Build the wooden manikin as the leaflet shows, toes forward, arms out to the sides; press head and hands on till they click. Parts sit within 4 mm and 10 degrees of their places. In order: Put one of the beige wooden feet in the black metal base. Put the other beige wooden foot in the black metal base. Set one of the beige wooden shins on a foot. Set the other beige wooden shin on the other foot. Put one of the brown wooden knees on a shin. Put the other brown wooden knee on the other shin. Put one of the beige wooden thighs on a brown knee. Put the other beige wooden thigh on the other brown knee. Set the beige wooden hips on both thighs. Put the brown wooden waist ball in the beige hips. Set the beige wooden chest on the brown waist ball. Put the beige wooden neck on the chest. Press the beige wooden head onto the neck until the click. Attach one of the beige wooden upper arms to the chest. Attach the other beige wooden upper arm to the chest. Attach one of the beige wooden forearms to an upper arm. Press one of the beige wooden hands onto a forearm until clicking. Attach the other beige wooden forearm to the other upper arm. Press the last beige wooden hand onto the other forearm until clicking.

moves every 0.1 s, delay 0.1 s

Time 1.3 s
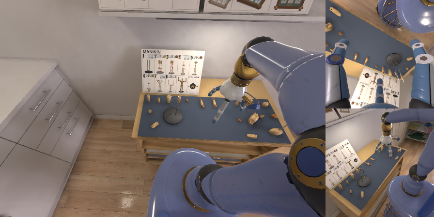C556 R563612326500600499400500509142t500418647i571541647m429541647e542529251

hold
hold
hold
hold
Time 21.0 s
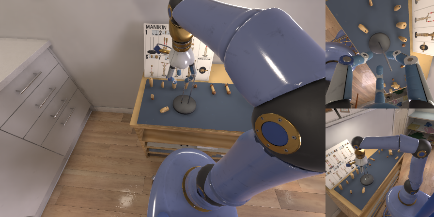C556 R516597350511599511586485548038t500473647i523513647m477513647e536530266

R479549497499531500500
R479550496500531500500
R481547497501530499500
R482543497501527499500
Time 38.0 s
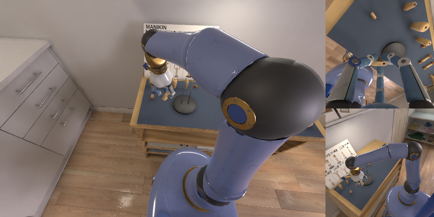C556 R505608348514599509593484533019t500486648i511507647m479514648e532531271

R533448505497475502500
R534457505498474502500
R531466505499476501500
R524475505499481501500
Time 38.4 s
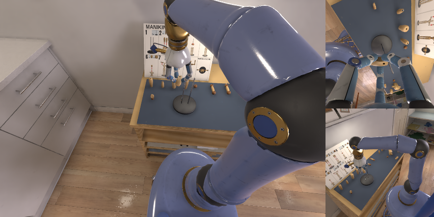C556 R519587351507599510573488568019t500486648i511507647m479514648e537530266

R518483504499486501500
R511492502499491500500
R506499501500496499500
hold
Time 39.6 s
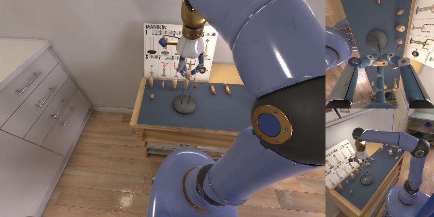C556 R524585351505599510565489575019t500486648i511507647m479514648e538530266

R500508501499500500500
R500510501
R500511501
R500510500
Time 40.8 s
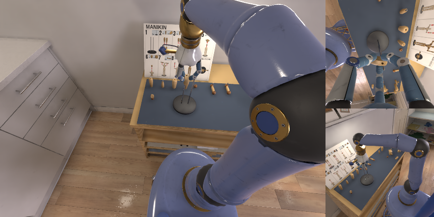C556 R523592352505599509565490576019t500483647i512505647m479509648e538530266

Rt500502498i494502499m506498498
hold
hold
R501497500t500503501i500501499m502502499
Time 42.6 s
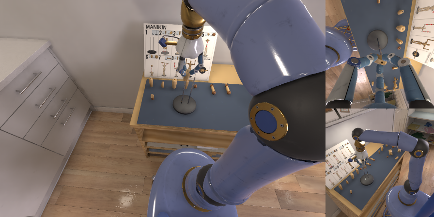C556 R523585352505599509565490576018t500485647i512508647m481511647e537530266

R499494500499500500500
R498495500
R495500499498500501500
R492503498498500501500
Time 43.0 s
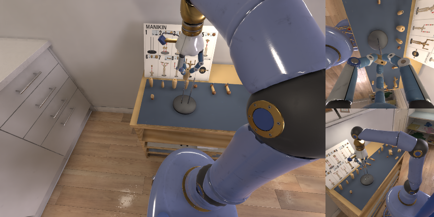C556 R522583352504600508565491576018t500485647i512508647m481511647e537530268

R490508498497500501500
R488514498496500502500
R485522497496500502500
R483528496495500502500
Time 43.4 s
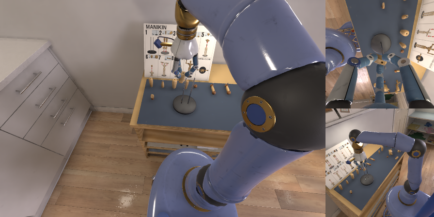C556 R517589350502600503565497576018t500485647i512508647m481511647e536530270

R483530496495500503500
R483531497495500503500
R482532497495500503500
R482532497495500503500
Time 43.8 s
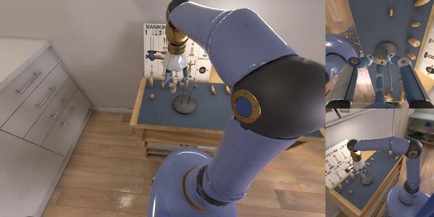C556 R509603349499600495565505576018t500485647i512508647m481511647e533531274

R482532496495500503500
R483532496495500503500
R485532497495500502500e489505513
R487532498496500502500
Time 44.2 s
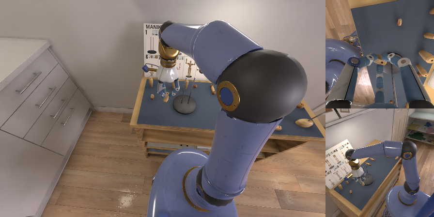C556 R502617347495599487565513575018t500485647i512508647m481511647e530533280

R488532498497500502500
R491531498498500502500
R494529498
R496525499499500501500
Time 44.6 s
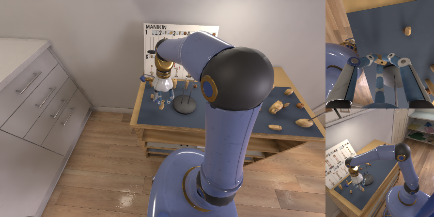C556 R498631346494598483564517575018t500485647i512508647m481511647e526536286

R498520500
R500516500
R501511500
R501506500
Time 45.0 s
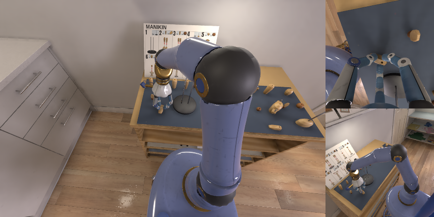C556 R497638346493598482564518574018t500485647i512508647m481511647e525537289

R500503500
hold
hold
R500500500
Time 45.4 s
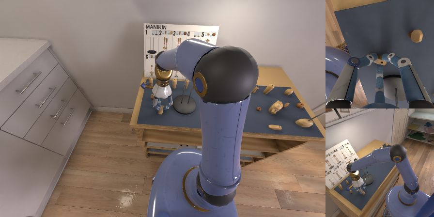C556 R497639346493598483564518574018t500485647i512508647m481511646e525537289

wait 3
Ri499499500m500499500
Ri499500500m501500500
R500497500t500499500i501501500m499501500
R500495500501501500500t500498500i502501500m498501500
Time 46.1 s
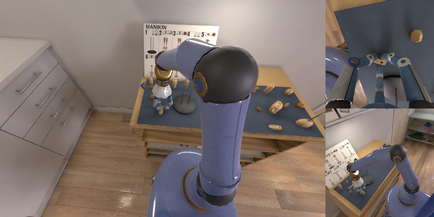C556 R497638346493598483564518574018t500485647i512508648m481511647e525537289

R499493500503502498500t500497500i502502500m498502500
R499491499504503497500t500496500i503502500m497502500
R498490498507505495500t500490500i509505500m493504500
R497490498510508493500t500490499i510505499m493504500
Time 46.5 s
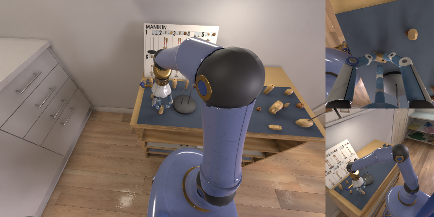C556 R497635346497599489569510572027t500480647i516510647m478513647e525535284

R496491498512509492500i508504499m495502500
R496493498512509492500m499500500
R496495499512508494500m502499500
R497497499511507495500m504498500
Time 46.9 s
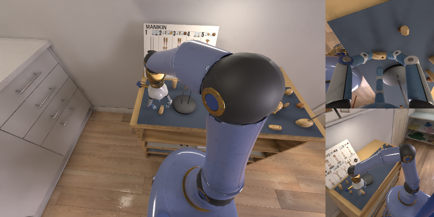C556 R496632346508599509578488561040t500472646i523514647m474515647e526533277

R498499499508505496500
R499500499505503498500t500501500m502499500
hold
hold
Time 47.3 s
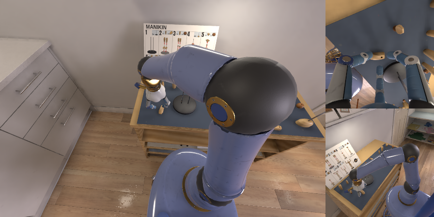C556 R495632345511598515580482557038t500473646i523514647m477514647e526532275

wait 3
Rt500503501i498498501m497502500
hold
Rt500503501m497502500
Rt500503501i497499501m496502500
Rt500503501i497499501m496502500
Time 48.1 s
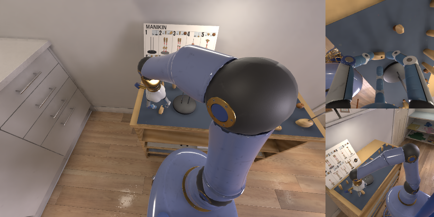C556 R495632345511598514580483557037t500476647i522512647m474515647e526532275

Rt500503501m496502500
Rt500504500i498498500
Rt500505500i497498500
Rt500506499i497498500
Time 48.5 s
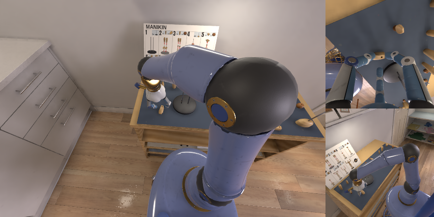C556 R495632345511598514580483557035t500480648i519511648m470518647e526532275

Rt500506499i497498500
Rt500505499i496498500
Ri496498499
Ri495497499
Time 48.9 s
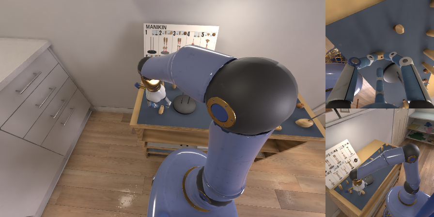C556 R495632345511598514580483557028t500487647i515509648m469518647e526532275

R500502500500500499500i495497499
R500505500500499499500i497498499
R500510501i498499499
R501515501500498500500
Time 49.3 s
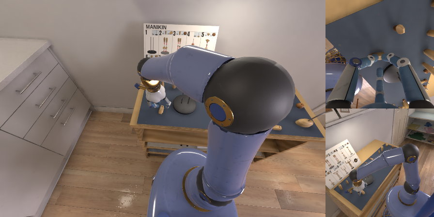C556 R495633345512598514579482558024t500488647i511506647m469518647e525533276

R500517500
R500515500
R500510500
R501505500
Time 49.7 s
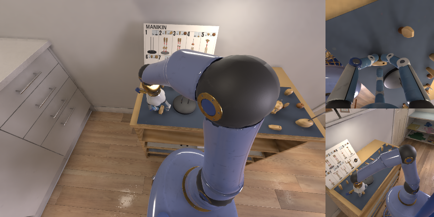C556 R496640346512598514578482559023t500488647i510506647m469518647e523534278

hold
hold
R500500500t500499500
hold
R500499500t500498500
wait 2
Rt500501500
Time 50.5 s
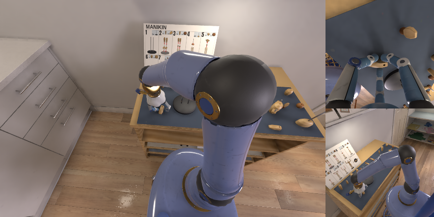C556 R495640346512598515578482559022t500488647i510506647m471517648e523534278

hold
hold
Rm502499501
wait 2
Rm503498500
Rm503498500
Rm504498500
Rm504498500
Rm504498500
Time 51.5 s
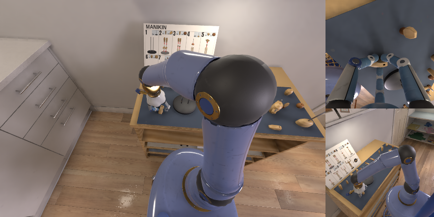C556 R495640346512598515578482559019t500488647i510506647m474515648e523534278

Rm504498500
Rm504497499
Rm504497499
hold
Rt500501500i498499500
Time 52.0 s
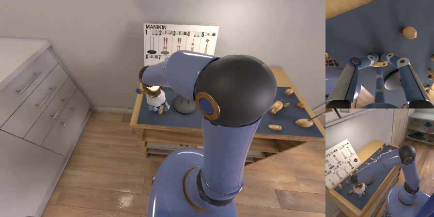C556 R495640346512598515578482559018t500488647i510505647m476514648e523534278

Ri497499500
Ri497500500
Ri496500500
Ri496500499
Ri495500498
hold
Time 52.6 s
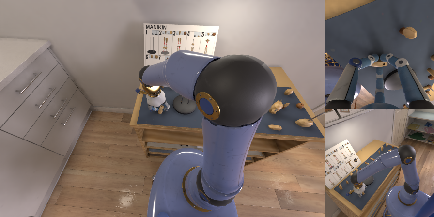C556 R495640346512598515578482559017t500488647i509505647m476514648e523534278

hold
hold
hold
R501495500
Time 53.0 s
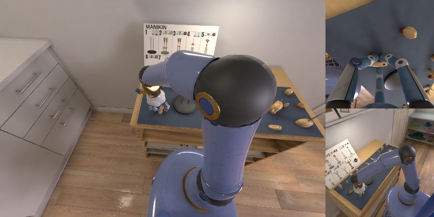C556 R495640346512598515578482559016t500488647i507504646m476514648e523534278

R501490500
R500488500
R500489500
hold
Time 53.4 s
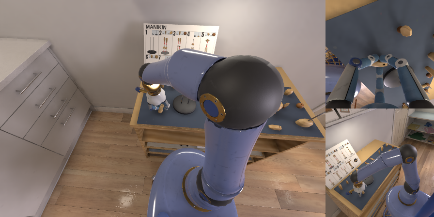C556 R495636346512598515579482559015t500488647i507504646m476513648e525533276

R500498500
hold
hold
hold
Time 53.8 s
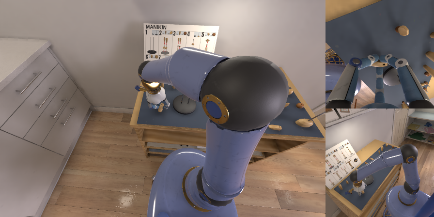C556 R495635346512598515578482559015t500488647i507504646m476513648e525533276

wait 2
R500497500
R500493500
R500486500
R501478500
R503468501500499500500
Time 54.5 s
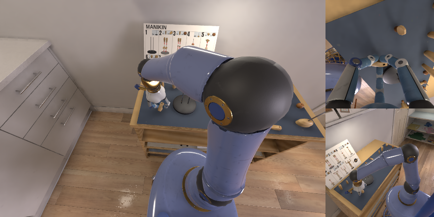C556 R495631346512598515578482559015t500488647i507504646m476513648e527532274

R507459501500498500500
R513453502499496500500
R519450504499494499500
R527450506500492499500
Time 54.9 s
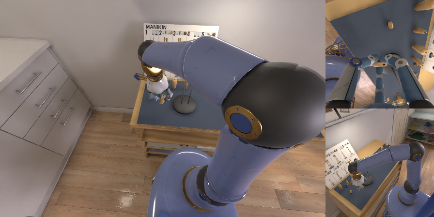C556 R499613347510598515576483563015t500488647i507504646m476513648e533530268

R533451507500490499500
R537455507499490499500
R536461508499490499500
R531469507500491499500
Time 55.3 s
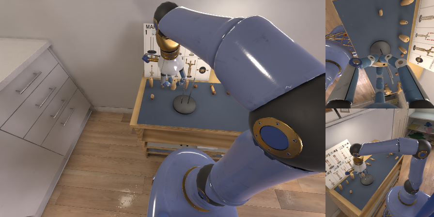C556 R515591350508598516565483574015t500488647i506504646m476513648e538530263

R524476505500493499500
R516483503500495499500
R510490502500497499500
R505496501
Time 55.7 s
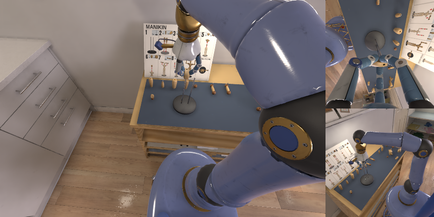C556 R522584351507598517558482579015t500488647i506504646m476513648e539530262

hold
hold
hold
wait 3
R500501500
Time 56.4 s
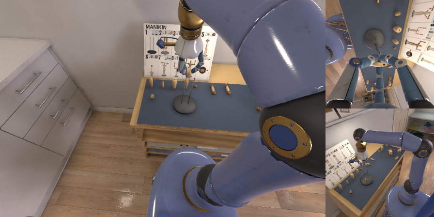C556 R523583351508598517558482579015t500488647i506504646m476513648e539530262

R500504500500499500500
R500508500500498500500
R500511500
R499512499501499500500
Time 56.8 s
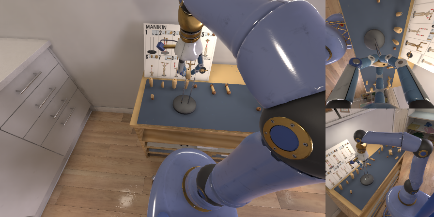C556 R523586351508598517557482580015t500488647i506504646m476513648e539529262

R499511499501499499500
R500509500
R500508500
R500507500
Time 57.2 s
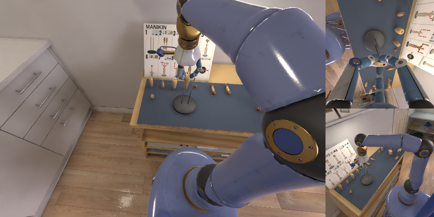C556 R523591351508598518556481581015t500488647i506504646m476513648e539529261

R500506500
R500506500
R500506500
R500504500
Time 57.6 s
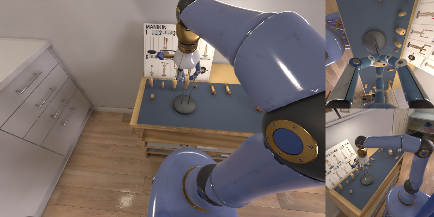C556 R523593351508598518556481581015t500488647i506504646m476513648e539529262

R500502500
hold
hold
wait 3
R500503500501500500500
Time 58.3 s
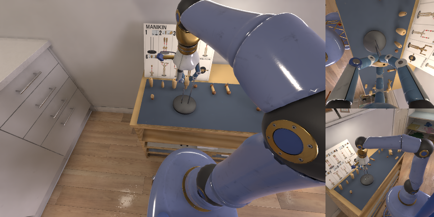C556 R523594351508598518556480581015t500488647i506504646m476513648e539529262

R500506500502500499500
R500512499505500497500
R499518499507500495500
R500522499509500495500
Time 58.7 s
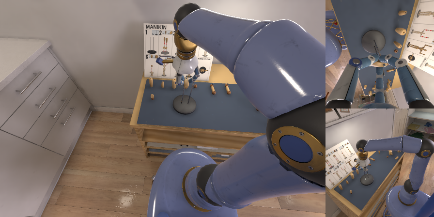C556 R523600351513596526555471579015t500488647i506504646m476513648e540529259

R500526499508501496500
R500527499506501497500
R499527499504500498500
R500526499
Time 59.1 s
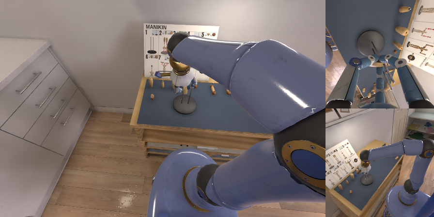C556 R522611351517593533554463576015t500489647i506504646m476514648e541529258

R500526500
R500527500
R500527500
R500526500
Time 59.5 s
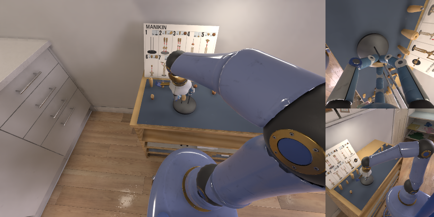C556 R522622351517593533554463576015t500488647i506504646m476514648e538529261

R500526500
R501525500
R500522500
R500516499
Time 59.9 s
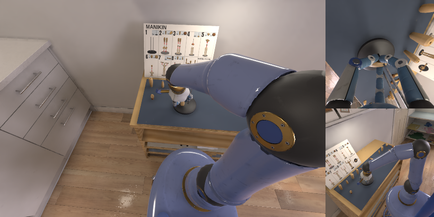C556 R522633351517593533554463576015t500488647i506504646m476514648e536530266

R500511499
R500506500
hold
R500501500
